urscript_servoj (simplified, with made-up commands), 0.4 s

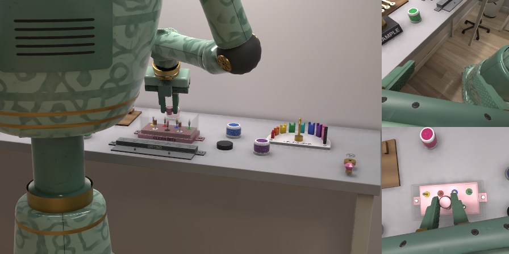R joints 5 27 -23 97 33 -84 72, 428 -305 80, 41 -15 -90, -36 -93 -1, 22. L joints 7 36 -38 84 107 -59 94, 334 148 60, 9 -77 -63, -98 5 -20, 110. Torso joints 517. Base. Camera -1160 29 554, 92 -23 -31, -24 -97 2
right: servoj([0.0886, 0.4799, -0.3966, 1.6860, 0.5697, -1.4601, 1.2534])
right: rq_move(205)
left: servoj([0.1211, 0.6337, -0.6554, 1.4634, 1.8668, -1.0368, 1.6418])
left: rq_move(0)
set_torso([0.517])
set_base([0.000, 0.000, 0.0000])

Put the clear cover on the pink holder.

right: servoj([0.0859, 0.4800, -0.3950, 1.6930, 0.5714, -1.4665, 1.2559])
right: rq_move(152)
